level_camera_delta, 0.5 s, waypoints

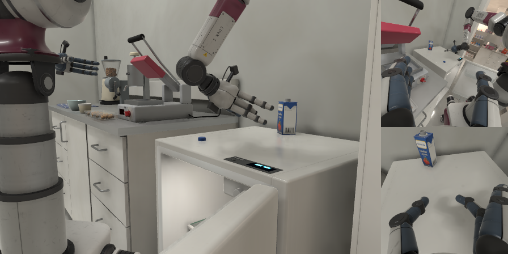R 172 92 878, 73 55 40, 49 -3 -87, 54, tips 0 -42 145, 23 98 133, 0 31 147, -23 98 133. L -444 -86 1196, 93 10 -36, -34 -19 -92, 126, tips 0 76 145, 23 -74 147, 0 -74 147, -23 -74 147. Camera 1039, 0 15 99, 100 1 0

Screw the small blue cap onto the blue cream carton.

R429516538493527527480t500513498i500505496m500489498r500505496 L500500500500500500500
